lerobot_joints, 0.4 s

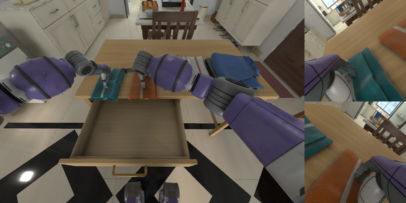R joints 96 8 -75 74 28 -75 66, 635 46 785, 3 -1 -100, 100 -1 3, 73, tips 15 3 124, 21 92 125, 4 90 125, -13 90 122. L joints 93 50 -71 89 45 -55 46, 636 254 785, 3 0 -100, -100 0 -3, 72, tips 15 -3 124, 21 -92 126, 4 -90 125, -13 -91 121. Torso joints 345. Base. Head 0 54. Camera 182 0 1214, 58 0 -81, 0 -100 0
{"right_j1.pos": 96.4, "right_j2.pos": 8.2, "right_j3.pos": -75.5, "right_j4.pos": 73.6, "right_j5.pos": 27.6, "right_j6.pos": -74.9, "right_j7.pos": 65.9, "right_grip.pos": 76, "right_thumb_x.pos": 15.2, "right_thumb_y.pos": 3.2, "right_thumb_z.pos": 124.4, "right_index_x.pos": 20.8, "right_index_y.pos": 92.3, "right_index_z.pos": 125.4, "right_middle_x.pos": 4.1, "right_middle_y.pos": 90.4, "right_middle_z.pos": 125.2, "right_ring_x.pos": -12.6, "right_ring_y.pos": 89.8, "right_ring_z.pos": 121.7, "left_j1.pos": 93.0, "left_j2.pos": 50.4, "left_j3.pos": -71.3, "left_j4.pos": 88.8, "left_j5.pos": 45.0, "left_j6.pos": -55.3, "left_j7.pos": 45.8, "left_grip.pos": 76, "left_thumb_x.pos": 15.3, "left_thumb_y.pos": -3.3, "left_thumb_z.pos": 124.5, "left_index_x.pos": 20.7, "left_index_y.pos": -91.7, "left_index_z.pos": 125.8, "left_middle_x.pos": 4.0, "left_middle_y.pos": -89.8, "left_middle_z.pos": 125.3, "left_ring_x.pos": -12.7, "left_ring_y.pos": -90.7, "left_ring_z.pos": 121.4, "t1.pos": 344.9, "forward.pos": 0.0, "left.pos": 0.0, "turn_left.pos": 0.0, "pan.pos": 0.0, "tilt.pos": 54.5}

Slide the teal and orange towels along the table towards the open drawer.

{"right_j1.pos": 95.3, "right_j2.pos": 9.0, "right_j3.pos": -76.1, "right_j4.pos": 76.0, "right_j5.pos": 25.6, "right_j6.pos": -75.2, "right_j7.pos": 67.7, "right_grip.pos": 83, "right_thumb_x.pos": 14.9, "right_thumb_y.pos": -0.1, "right_thumb_z.pos": 124.3, "right_index_x.pos": 20.7, "right_index_y.pos": 93.2, "right_index_z.pos": 125.4, "right_middle_x.pos": 4.1, "right_middle_y.pos": 93.5, "right_middle_z.pos": 125.2, "right_ring_x.pos": -12.6, "right_ring_y.pos": 93.7, "right_ring_z.pos": 121.7, "left_j1.pos": 91.6, "left_j2.pos": 51.3, "left_j3.pos": -71.2, "left_j4.pos": 90.6, "left_j5.pos": 43.3, "left_j6.pos": -54.8, "left_j7.pos": 47.4, "left_grip.pos": 88, "left_thumb_x.pos": 15.2, "left_thumb_y.pos": 3.1, "left_thumb_z.pos": 124.5, "left_index_x.pos": 20.6, "left_index_y.pos": -95.8, "left_index_z.pos": 125.8, "left_middle_x.pos": 4.0, "left_middle_y.pos": -96.7, "left_middle_z.pos": 125.2, "left_ring_x.pos": -12.7, "left_ring_y.pos": -95.9, "left_ring_z.pos": 121.4, "t1.pos": 344.8, "forward.pos": -0.2, "left.pos": 0.0, "turn_left.pos": 0.0, "pan.pos": 0.0, "tilt.pos": 54.5}
